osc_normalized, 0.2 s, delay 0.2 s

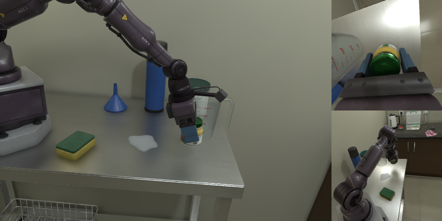R 420 361 942, 26 22 -94, 65 -76 0, 59. Camera 804 -130 1292, -64 64 -43, 68 73 7

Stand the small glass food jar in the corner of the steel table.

[0.139, 0.029, -0.111, 0.000, 0.001, -0.020, -0.02]
